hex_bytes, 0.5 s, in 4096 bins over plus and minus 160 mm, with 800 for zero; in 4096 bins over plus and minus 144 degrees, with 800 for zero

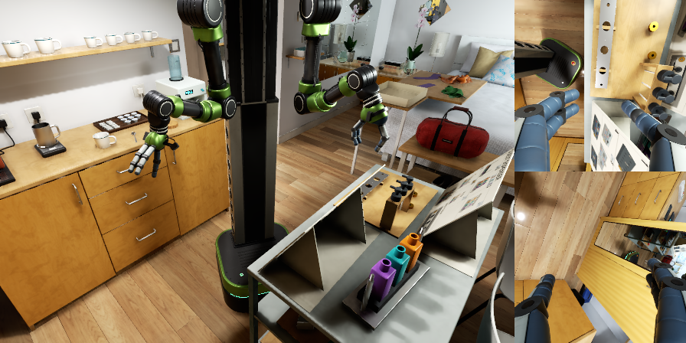R -385 546 876, -31 77 -56, -9 -61 -79, 126, tips 0 -75 146, 12 74 147, -12 74 147. L 398 495 979, -1 100 1, 69 1 -72, 60, tips 0 39 146, 12 -38 146, -12 -38 147. Base. Camera 744, 0 53 85, 100 0 0

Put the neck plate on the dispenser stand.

8017FA7F280080080000080080080080080080080080080080E7FB7FF80080080085A8008008008008008008008008005D0BE17FF
